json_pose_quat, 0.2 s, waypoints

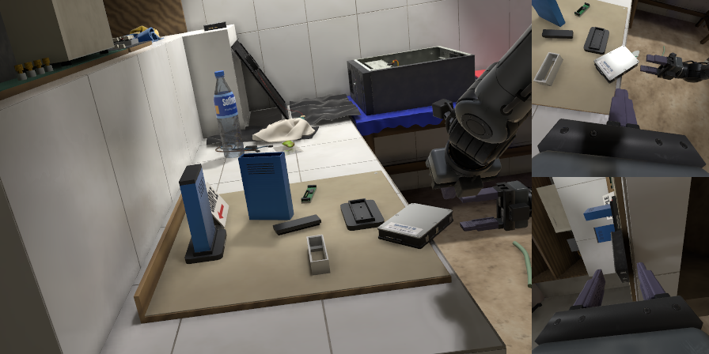R 214 -177 29, 100 -2 -1, -1 -2 -100, 58. L 316 26 179, 0 -73 -69, -100 1 0, 0. Base. Camera 578 836 529, 5 -94 -33, -99 0 -16
{"right": {"position": [0.214, -0.177, 0.029], "rotation": [0.489, -0.502, 0.503, -0.505], "gripper": 0.058}, "left": {"position": [0.316, 0.026, 0.179], "rotation": [0.281, 0.646, -0.652, 0.280], "gripper": 0.000}, "base": [0.000, 0.000, 0.000]}

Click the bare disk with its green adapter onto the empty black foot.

{"right": {"position": [0.224, -0.178, 0.029], "rotation": [0.486, -0.500, 0.506, -0.507]}}
